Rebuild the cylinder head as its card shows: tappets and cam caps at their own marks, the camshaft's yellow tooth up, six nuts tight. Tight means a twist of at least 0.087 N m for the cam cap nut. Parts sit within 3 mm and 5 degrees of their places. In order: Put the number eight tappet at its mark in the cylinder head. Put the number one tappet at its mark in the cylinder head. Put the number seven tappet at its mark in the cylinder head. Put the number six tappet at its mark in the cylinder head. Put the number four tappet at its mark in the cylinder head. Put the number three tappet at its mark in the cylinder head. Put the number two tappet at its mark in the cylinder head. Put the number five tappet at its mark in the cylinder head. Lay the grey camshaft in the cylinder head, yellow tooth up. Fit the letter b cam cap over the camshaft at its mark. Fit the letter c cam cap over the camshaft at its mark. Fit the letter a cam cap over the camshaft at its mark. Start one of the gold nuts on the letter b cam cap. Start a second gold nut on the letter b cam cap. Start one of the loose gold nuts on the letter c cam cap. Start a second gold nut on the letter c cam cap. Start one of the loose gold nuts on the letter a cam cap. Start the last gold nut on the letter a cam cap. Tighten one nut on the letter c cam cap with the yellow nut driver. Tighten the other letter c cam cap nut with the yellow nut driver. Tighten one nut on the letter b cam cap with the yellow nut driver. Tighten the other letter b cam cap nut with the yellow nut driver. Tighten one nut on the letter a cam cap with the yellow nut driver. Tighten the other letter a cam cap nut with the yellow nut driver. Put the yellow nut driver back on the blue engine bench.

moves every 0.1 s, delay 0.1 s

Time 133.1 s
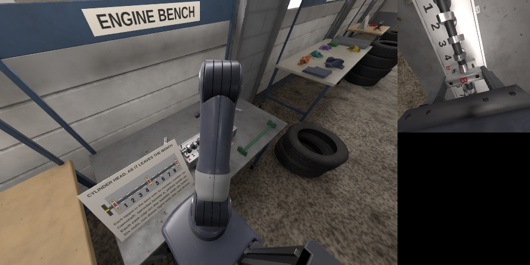C548 R517651393500600500435500576075e514540327 E460548

R500502499
R500504500
R500505500
R500505499
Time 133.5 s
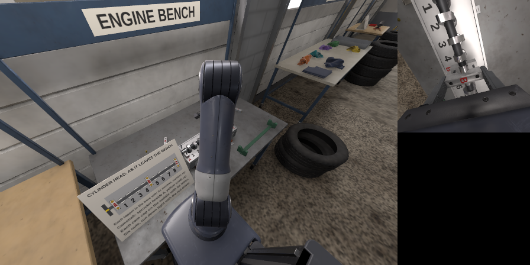C548 R517652393500600500435500576075e514540328 E460548

R500504499
R500504500
R500505500
R501505499
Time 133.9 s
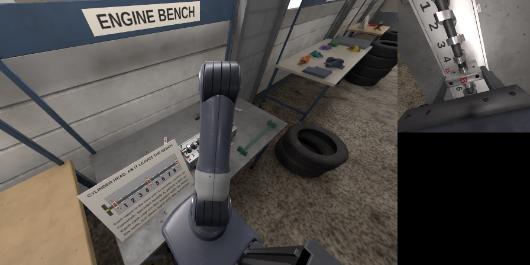C548 R517655393500600500435500576075e514541330 E460548

R500504499
R500504499
R500505499
R500505499
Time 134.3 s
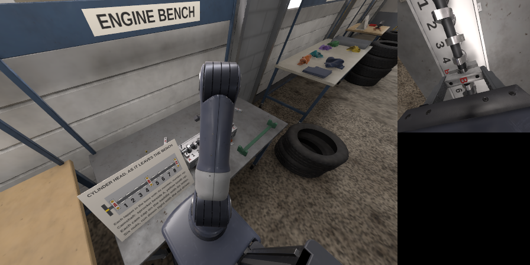C548 R517657393500600500435500576075e514542331 E460548

R500505500
R500504500
R500504499
R500504499
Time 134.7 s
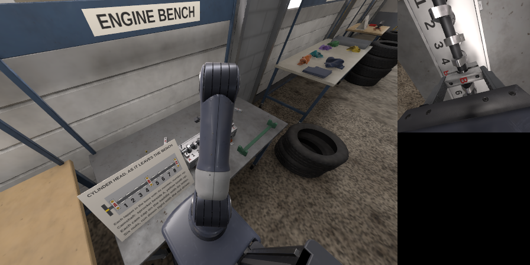C548 R517660393500600500435500576075e514543332 E460548

R500504499
hold
hold
hold
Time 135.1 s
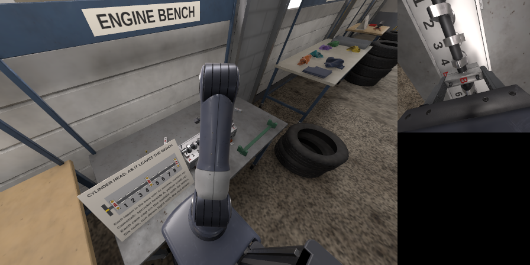C548 R517661393500600500435500576075e514543333 E460548

hold
hold
R499500499
hold
hold
R499501499500500500513
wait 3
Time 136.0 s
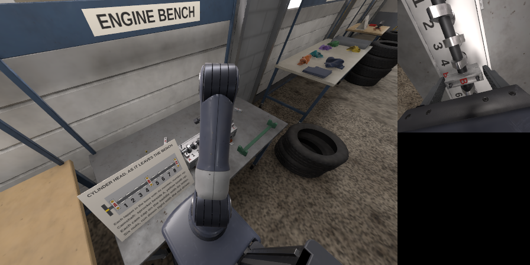C548 R516661393500600500435500576088e514543333 E460548

R500491500
R500476500
R493464500500501500500
R482461501500503500500
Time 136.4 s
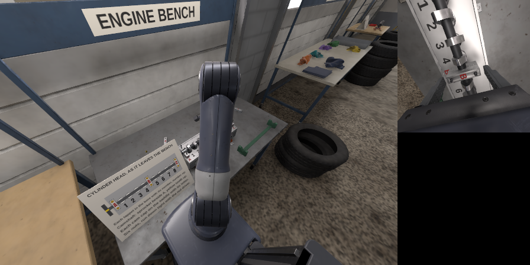C548 R515653393500600500435500576088e513540328 E460548

R469472503500506500500
R458492503500509500500
R451508504500510500500
R449514505500510501500
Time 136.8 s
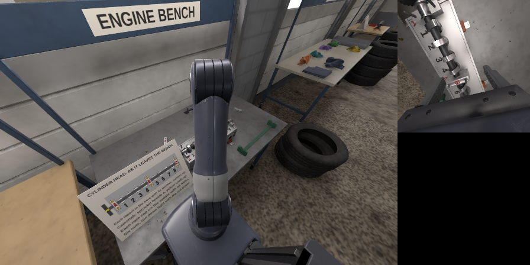C548 R501646394501600500443500582088e509538325 E460548

R450516504500509501500
R451517504500509500500
R451517504500510500500
R451516504500510501500
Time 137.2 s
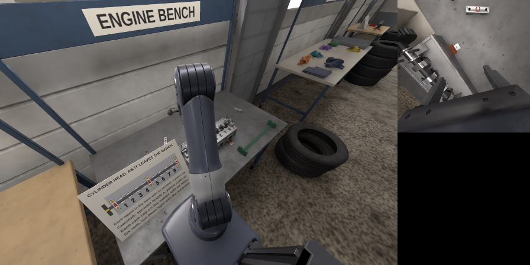C548 R477654397501600500457501590088e496544332 E460548

R450516504500510501500
R452516504501509501500
R452518504501509501500
R452520504500509500500
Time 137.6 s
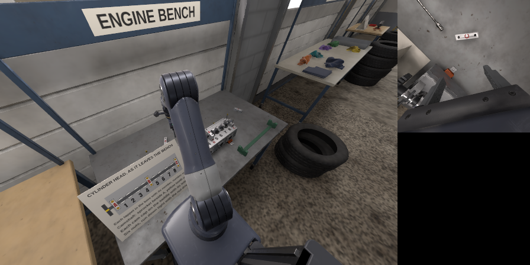C548 R456662398500600500471500596088e485552338 E460548

R458525503500508500500
R465535502500507501500
R478538502500505501500
R489535501
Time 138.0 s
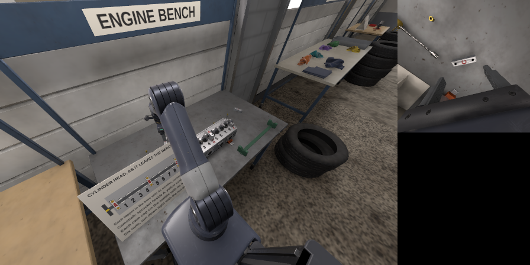C548 R441676399501600499481501598088e474564343 E460548

R497524500
R500511499
R501502500
R501500499
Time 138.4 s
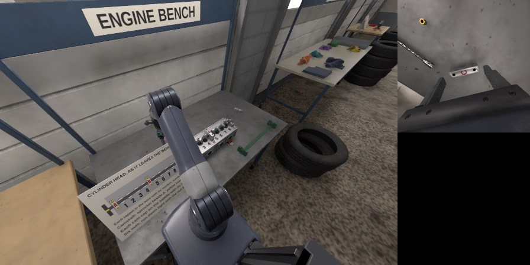C548 R439683400500600500481500598088e473568346 E460548

hold
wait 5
R502499499
hold
hold
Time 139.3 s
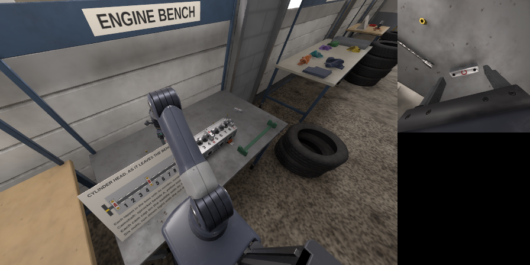C548 R440683399500600500481500598088e473568346 E460548

hold
R502509500501502500500
R503520500501503500500
R502523500500502500500
R501517500
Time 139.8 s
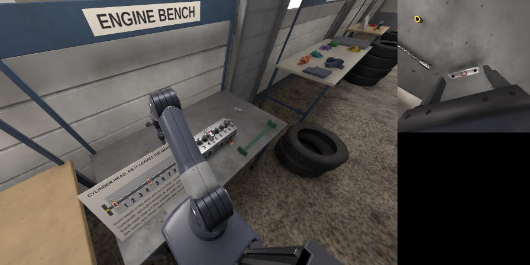C548 R440688400500600500484500599088e472572348 E460548

R501510500
R501504500
R500501499
R500500499
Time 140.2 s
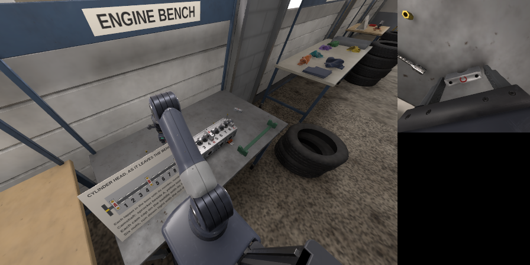C548 R440693400500600500484500599088e471574349 E460548

hold
hold
R501499500500500500460
R501499500500500500460
R501499499500500500460
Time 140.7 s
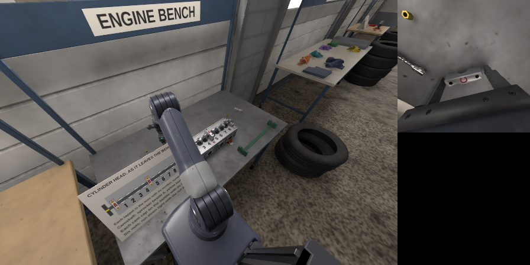C548 R440693400500600500484500599082e471574349 E460548

R501499499500500500460
R500499499500500500490
R500499500500500500490
R501491500500500500490
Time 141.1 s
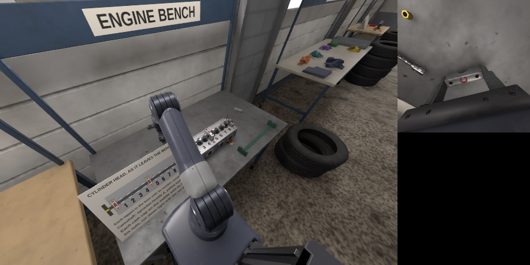C548 R440693400500600500484500599075e471574349 E460548

R503475500500501501500
R507461500500504501500
R513453502500508500500
R521454504500514499500
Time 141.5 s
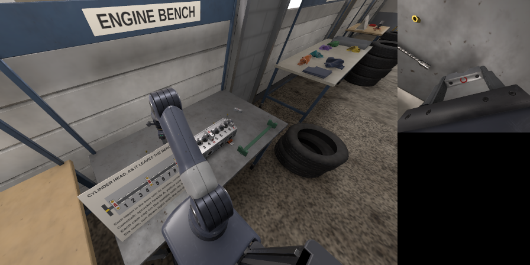C548 R442681400500600500488500599075e476564345 E460548

R531458506500520500500
R540467507500525500500
R546475509500529500500
R549482510499531500500
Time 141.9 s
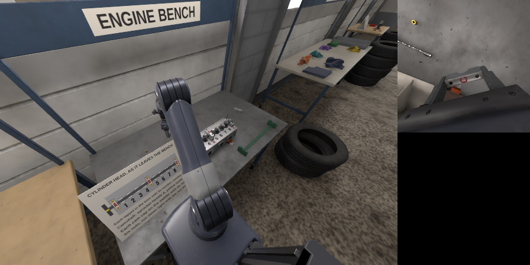C548 R454666403500600501515499599075e483556341 E460548

R551486511500532500500
R551489511500533499500
R552489511500534499500
R552489511500534500500
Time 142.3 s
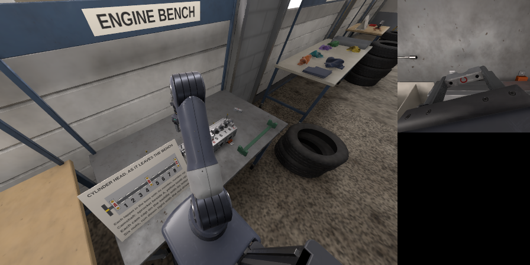C548 R478659408500600500564500577075e497552341 E460548

R553489510500533500500
R552489510500533500500
R552489511500533500500
R551489511500533500500
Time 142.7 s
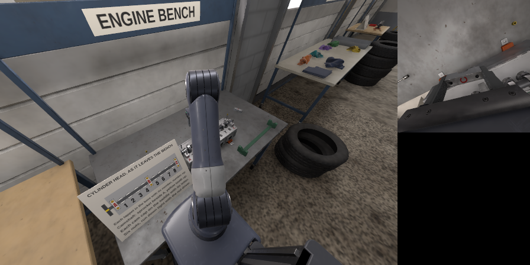C548 R500655413499600500593501537075e508551342 E460548

R552490511500534499500
R552489510500534499500
R551489510500532500500
R551490511500532500500
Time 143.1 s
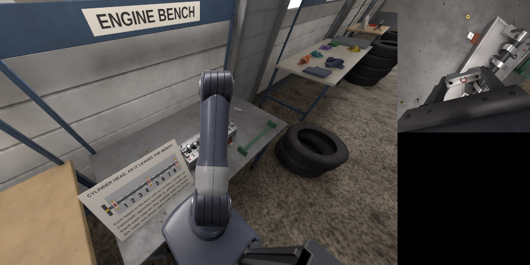C548 R522650419500600500599500487075e518553344 E460548

R550490511500533499500
R550490510500533499500
R551491510501533500500
R543498508501527500500
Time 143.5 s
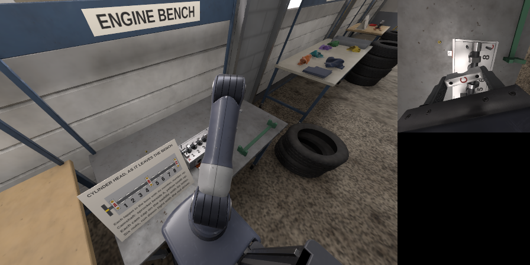C548 R544646424500600500581500441075e529558347 E460548

R524510504500516500500
R510515502500508499500
R503509501
R501502499
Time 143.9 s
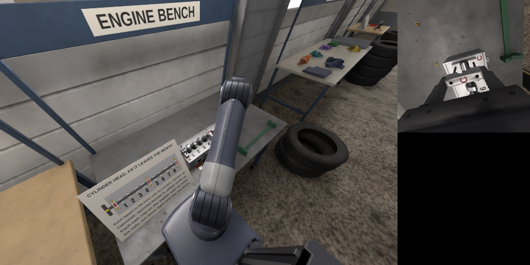C548 R554650426500600500566500425075e532563349 E460548

hold
hold
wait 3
R498498499
hold
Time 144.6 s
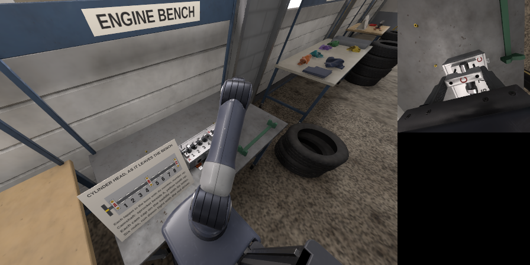C548 R554651426500600500566500425075e532562349 E460548

hold
hold
hold
R501500498499501501500
R502502498
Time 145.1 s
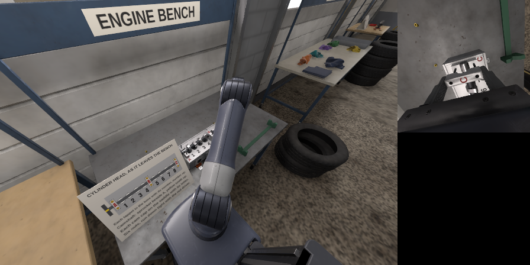C548 R554650426500600500566500425075e532562349 E460548

R502503498499501501500
R500503499
R500503499
R500504499
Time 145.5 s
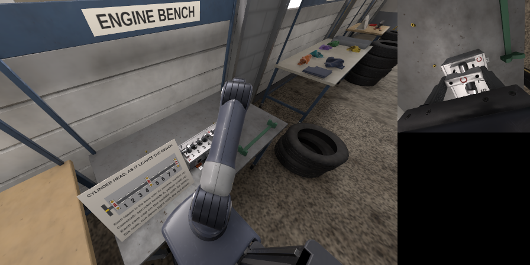C548 R554652426499600499565500424075e533564350 E460548

R500504499
R499504499
R499504499
R500504499
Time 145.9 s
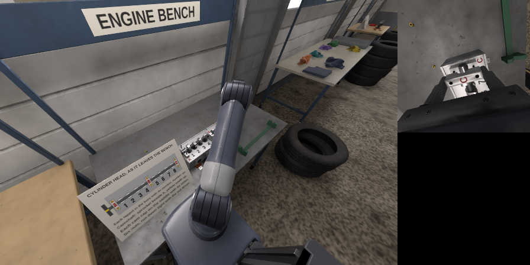C548 R554655426499600499565500424075e533565351 E460548

R500504499
R500504499
R500505499
R500505499
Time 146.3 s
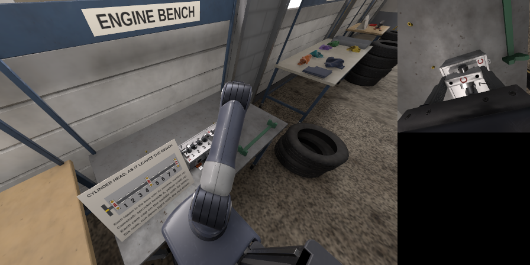C548 R554657426499600499565500424075e533566351 E460548

R500504499
R500504499
R500504499
R500505499
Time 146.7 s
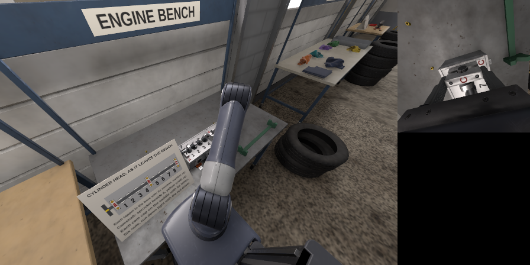C548 R554659426499600499565500424075e534566352 E460548

R500504499
R500504499
hold
hold
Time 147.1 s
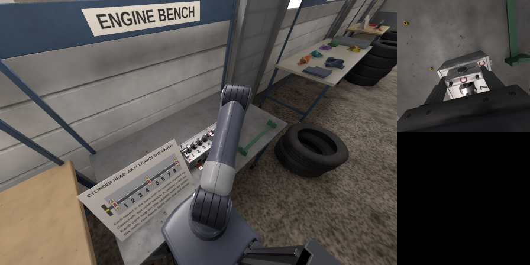C548 R554661426499600499565500424075e534567352 E460548

R500501499500500500510
R500501499500500500509
hold
hold
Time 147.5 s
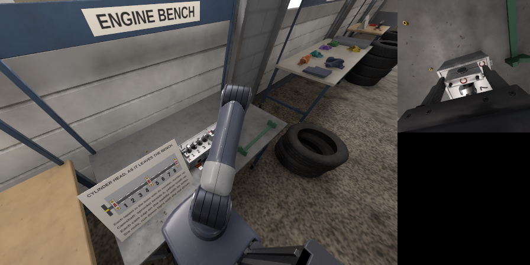C548 R555661426499600499565500424084e534567352 E460548

R499496499
R499482499
R496468501500499500500
R482468507502497498500
R466480513503495496500
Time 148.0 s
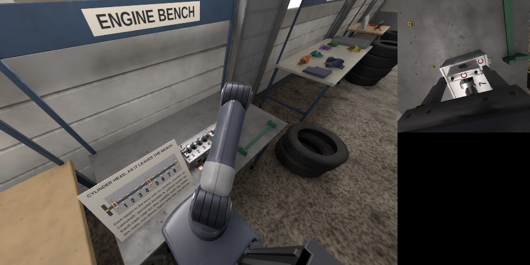C548 R553652426499600499566500425084e531563350 E460548

R455494517504494495500
R451504520505493495500
R451509520505493496500
R450510520505493496500
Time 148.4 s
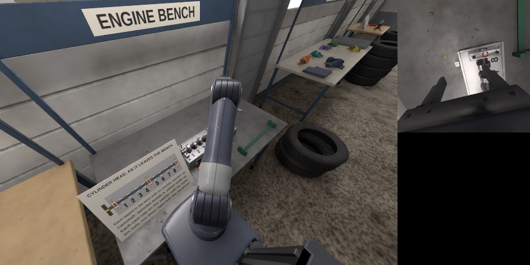C548 R534651434506600506573500431084e520563352 E460548

R450509520506493495500
R450509520506493495500
R450508520506493496500
R451510520506493497500
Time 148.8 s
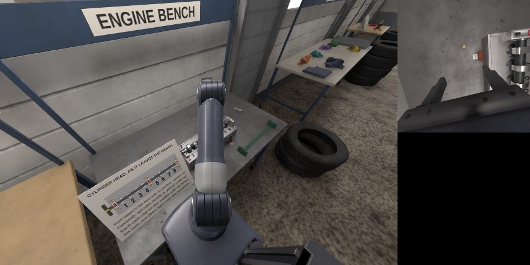C548 R515655442511598513578500438084e511566355 E460548

R463513516505495497500
R475516510503496498500
R488511504
R496503501
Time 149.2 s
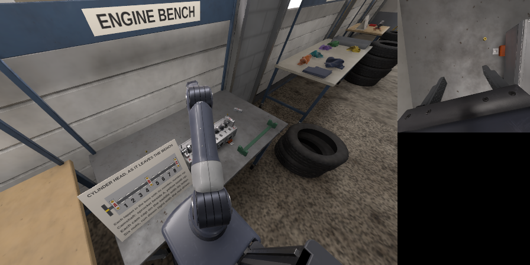C548 R498661449514597521583499445084e501573358 E460548

R499500499
hold
hold
hold
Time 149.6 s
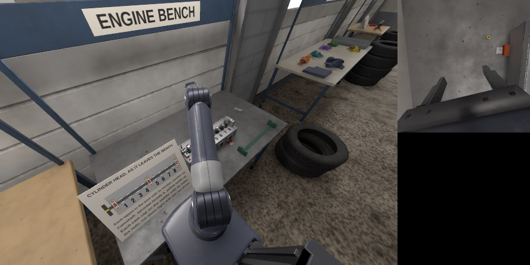C548 R497662449514597521584500445084e501574359 E460548

hold
hold
R501498499
hold
R501499499
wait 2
B499498500
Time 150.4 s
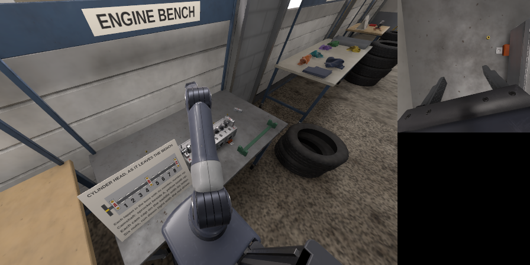C548 R497662449514597521584500445084e501574359 E460548

B498491500
B495482500
B493473500
B490464501
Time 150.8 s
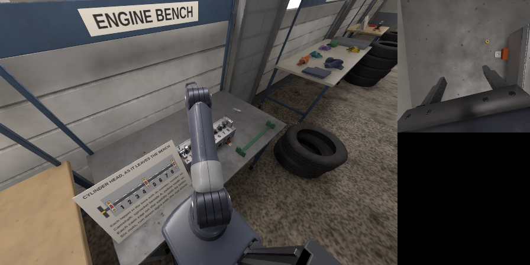C548 R498662449514597521584500445084e501574359 E460548

B488455501
B486448501
B485443501
B484439501
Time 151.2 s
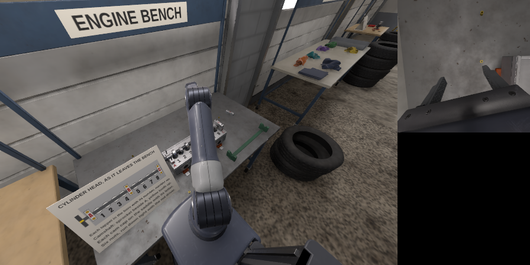C548 R497662449514597521584500445084e501574359 E460548

B483435500
B482433500
B482432501
R501499499 B482435501
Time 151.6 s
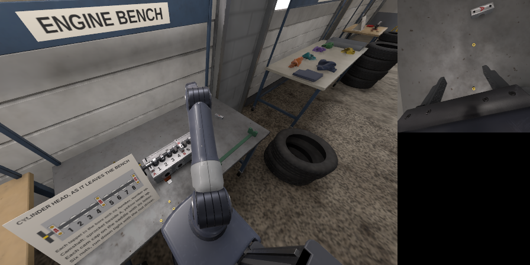C548 R497662449514597521584500445084e501574359 E460548

B483436501
B484441501
B486445501
B487452500
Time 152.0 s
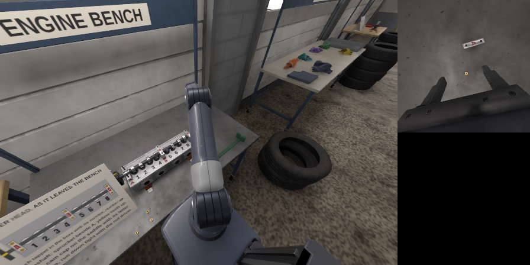C548 R497662449514597521584500445084e500574359 E460548

B489458500
B491467501
B494476501
B496485500
